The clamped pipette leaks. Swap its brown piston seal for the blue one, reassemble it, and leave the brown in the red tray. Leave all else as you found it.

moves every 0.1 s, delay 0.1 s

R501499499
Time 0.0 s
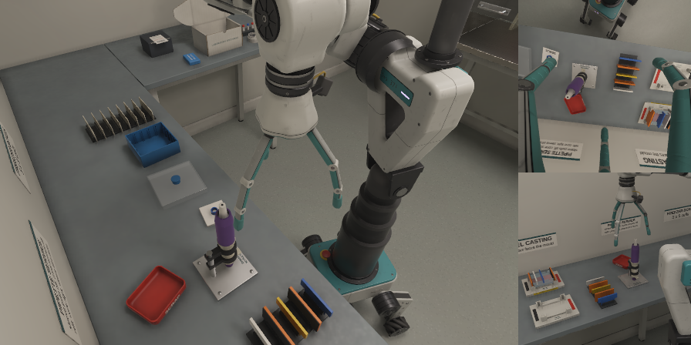C546 R513605338500600500527500404175t500404700i583548700m417548700e489548425

R498499500500509500500t500506500i495497500m505497500
R492499502500522500500t500512500i490494500m510494500
R486499504500534500500t500512500i490494500m510494500
R484499504500539501500t500511500i491495500m509495500
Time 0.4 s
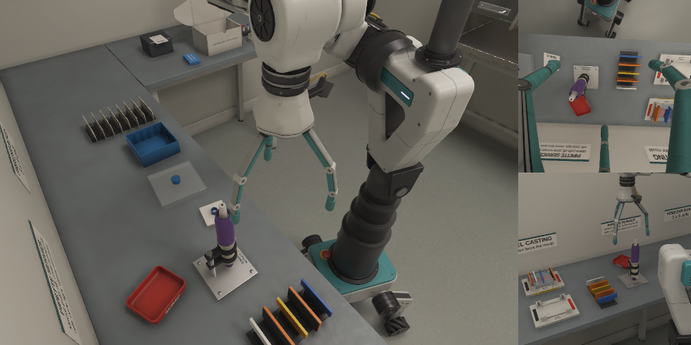C546 R511605339500600500513500401160t500414700i575543700m425543700e489548426

R484498504500541501500t500511500i490495500m510495500e504487511
R484499504500541500500t500511500i491495500m509495500e504487511
R483498504500541500500t500511500i491495500m509495500
R483499505500541500500t500511500i491494500m509494500
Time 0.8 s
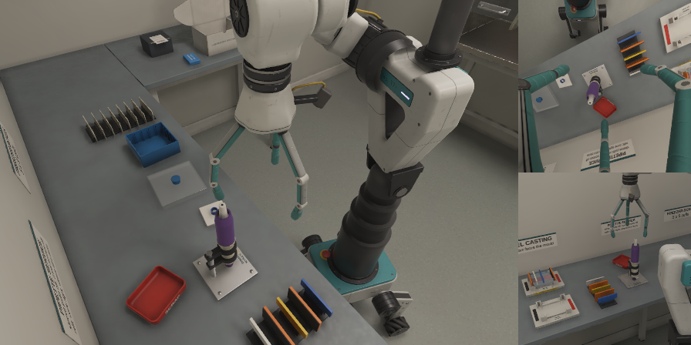C546 R505605340500600500465500406133t500428700i563537700m437537700e490543430

R483500504500541500500t500511500i491494500m509494500
R484500504500541500500t500511500i490494500m510494500
R484501504500540500500t500511500i490495500m510495500e505489508
R484501504500540501500t500511500i490495500m510495500
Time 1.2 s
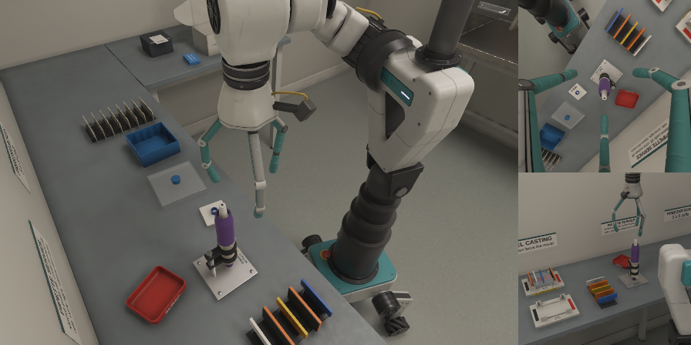C546 R499605342500600500425500434104t500443700i551529700m449529700e491540433

R484503504500541501500t500512500i490494500m510494500
R485504504500541500500t500512500i490494500m510494500
R484506504500541500500t500512500i490494500m510494500
R485507504500541500500t500505500i491495500m509495500e505492504
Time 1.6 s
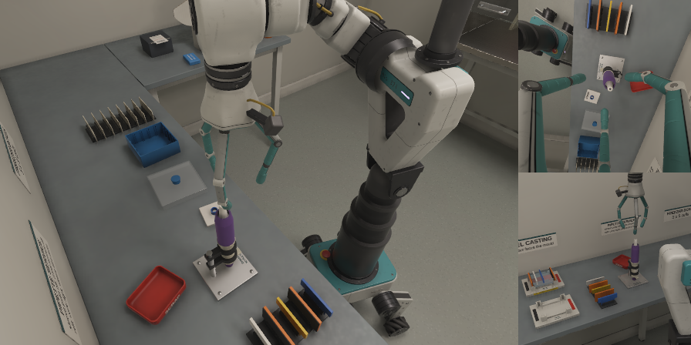C546 R493606344500600500403500478074t500458700i538522700m462522700e493536435

R487508503500541501500t500504500i495497500m505497500e506491503
R489510503500541501500t500503499i498499499m502499499e506491502
R491513502500540501500t500510498i491495498m509495498e505493501
R492515502500540500500t500501500i499499500m501499500e505493500
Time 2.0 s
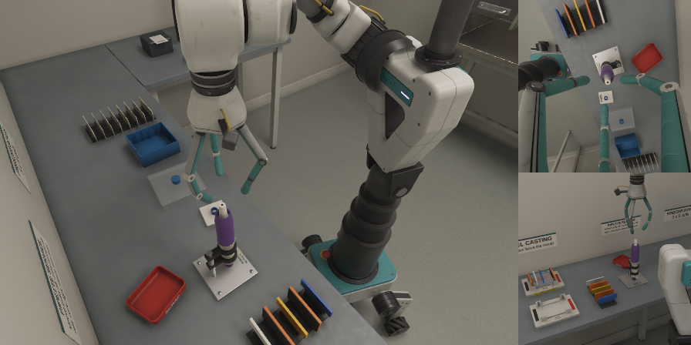C546 R488610345500600500404500526059t500465699i532518699m468518699e495533436

R495517501500540500500
R497516500500540500500
R500513500500532501500
Rt500499500
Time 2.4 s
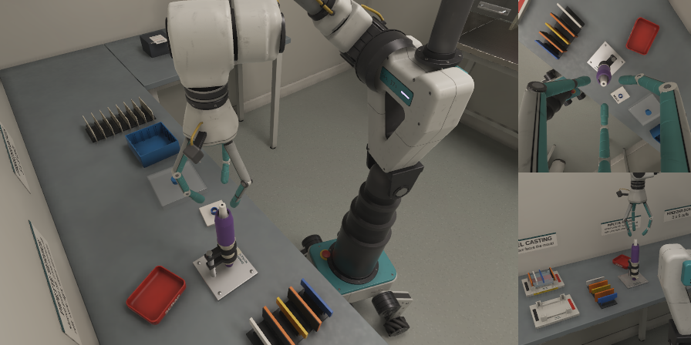C546 R485616346500600500426500568057t500465700i530517700m470517700e497531436

R502502499500507500500
hold
hold
hold
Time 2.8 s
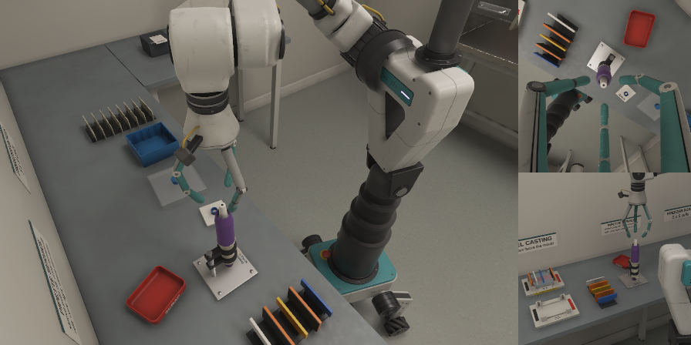C546 R485617346500600500434500575058t500465700i531517700m469517700e498530436

hold
hold
R502498499
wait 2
R502499499
hold
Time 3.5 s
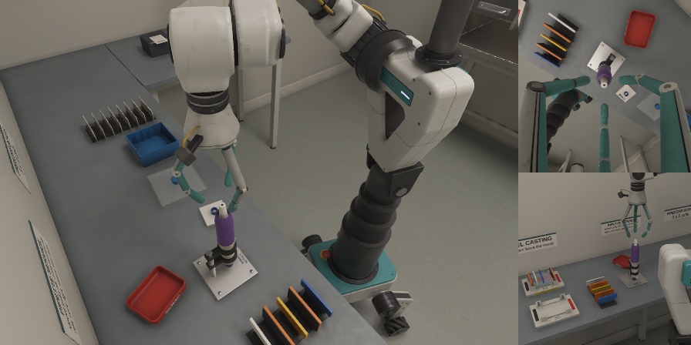C546 R486617346500600500434500575058t500465700i531517700m469517700e498530435

hold
R502512500500500501500
R503526500
R502544500e491513496
R502552499t500503500i497499500m503499500e490516493
R501548499t500505499i494497499m506497499
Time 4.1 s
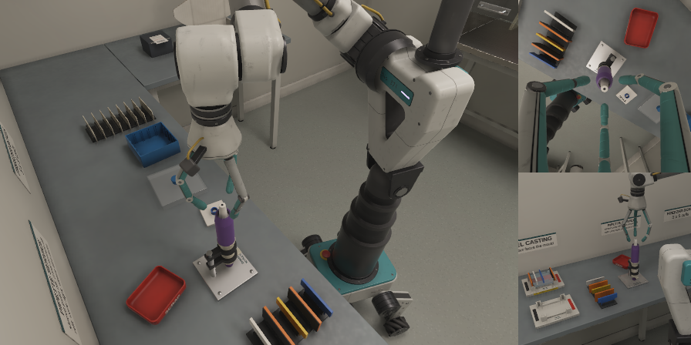C546 R486624346499600500434500575058t500465700i531517700m469517700e497532435

R501536499t500517496i478488494m522488494
R501519500t500504499i495497499m505497499
R502508500t500496502i506503502m495503502
Rt500492503i509506503m492504503
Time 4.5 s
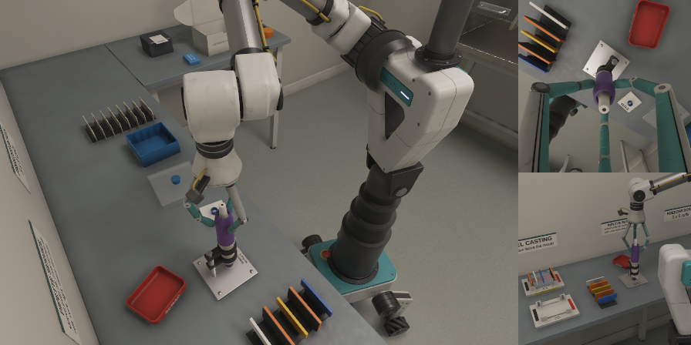C546 R486638346499600500434499575035t500475697i520511697m479512697e494536433

Rt500500501i500501501m499500501
Rt500505500i496498500m504497500
Rt500506500
Rt500506500i496497500m505498500
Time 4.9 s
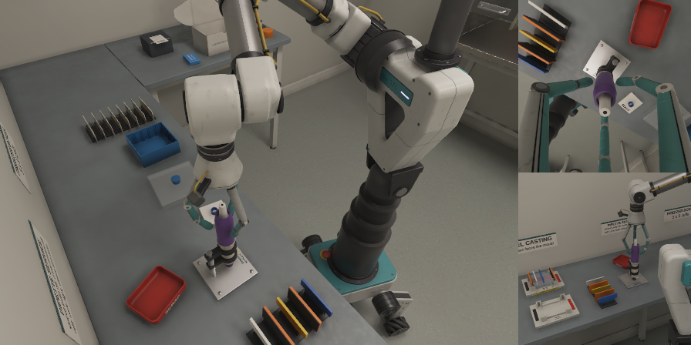C546 R486639346500600500434500575044t500471700i524514700m475514700e494537432

Rt500506500i496497500m505498500
Rt500506500i496497500m501500500
Rt500508497i491495497m510494497
Rt500523491i472484488m529483488
Rt500536484i456475477m544474476
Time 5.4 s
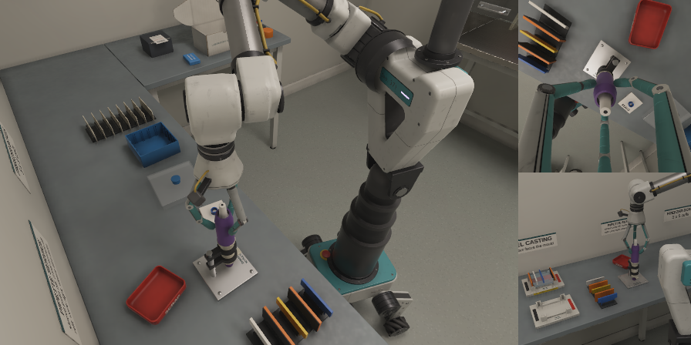C546 R486639346500600500434500575035t500477700i521512700m479513700e494537432

Rt500531488i462479482m538477481
Rt500533486i457477478m542474478
Rt500537485i453474475m546471475
Rt500538483i451473472m548470472
Rm547470473
hold
Ri451474473
R500497500
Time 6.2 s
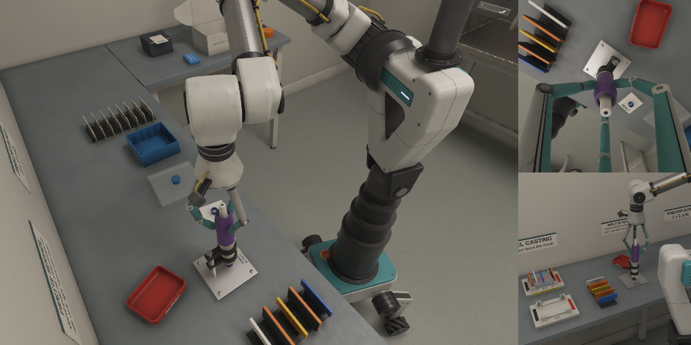C546 R486639346500600500434499575031t500479698i520511699m481512699e494537432

R500493500
R500488500
R500482500
R502477500t500533487i455473476m545472476
R502466499t500530489i459474478m543474478
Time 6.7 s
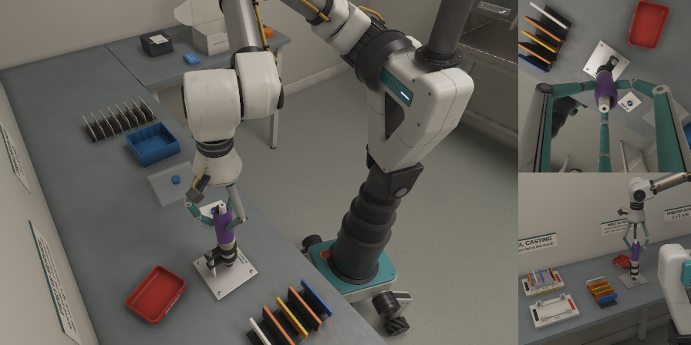C546 R486637346499600500434499575031t500480697i518513699m480512699e494536433

R502453499m543475478e510485506
R502439499m545475477e513481507
R503434499e515480505
R502439497500501500500e513484501
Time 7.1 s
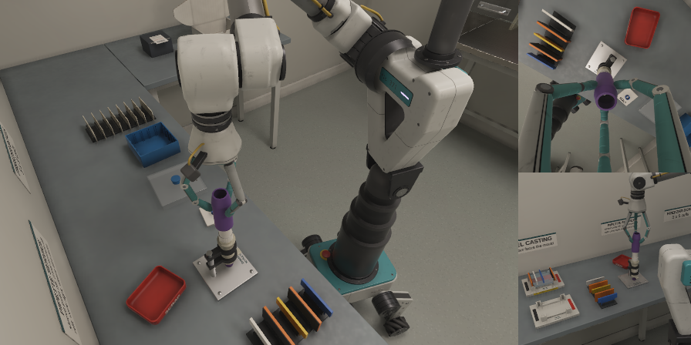C546 R486622346499600500434500575031t500480698i518513699m479512699e497531435

R500451493500502500500e511488495
R498474482500504500500
R494496470500506500500
R492521459501508500500
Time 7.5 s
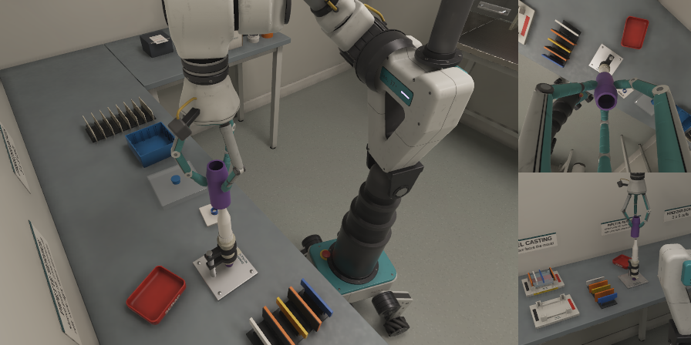C546 R485604344499600499436500577031t500480698i518513699m480512699e502526434

R489537453501509500500i459473478m545475477
R489548452500510500500e498530450
R490553455499511500500e499531453
R491556459499511501500t500534486i454471474m548473473e499534456
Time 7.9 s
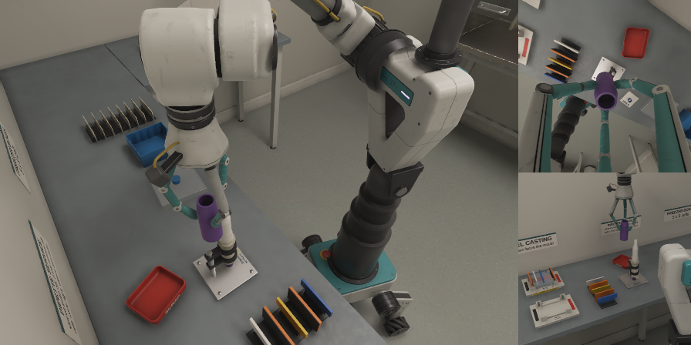C546 R482612331500600501443499582031t500480698i519513699m480512699e501533418

R492557462499511501500t500536485i452470472m550472471e499537459
R493560465500510501500t500533487i456472475m547473474e500541462
R494562469500511501500t500529490i460475479m543476478e501542465
R495564474500511501500t500530489i459474478m544475477e501543469
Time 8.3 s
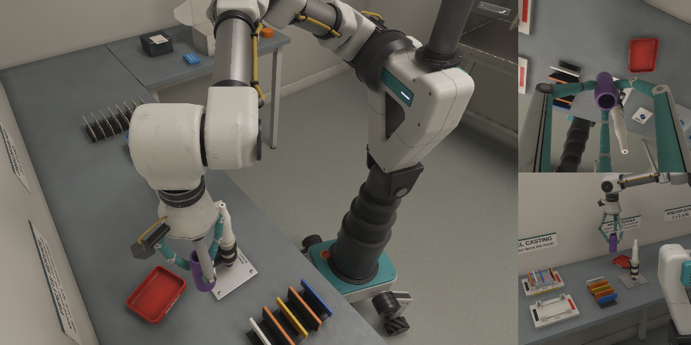C546 R479635316500600500455500589031t500480698i519512699m480512699e501545403

R496565479499510501500t500526491i463476481m540478480e501541473
R497562487499508501500t500530489i458474478m544475477
R499557493499506501500t500527491i463477481m540478480
R501543498t500531489i458475478m544475477
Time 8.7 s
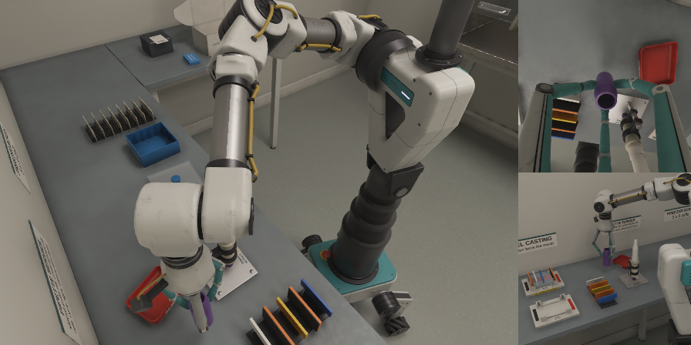C546 R476657308500600501466500594032t500480698i519512699m480512699e502560393

R501528500t500525492i465478483m537479482
R501513501
hold
Ri465479483
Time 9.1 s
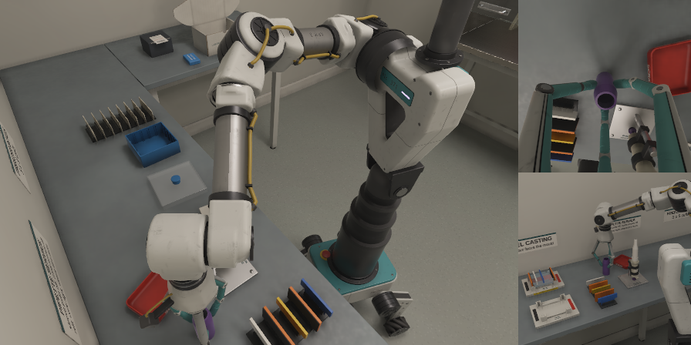C546 R476669307500600500469500595032t500479698i519512699m480512699e501566391

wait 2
R501499500t500513496i481489493m520489493
Rt500499500i500500501m500500501
R501498500i501500500m499500500
Rt500499500i501501500m499501500
Rt500499499i501501499m499501499
Rt500498500i502501500m499501500
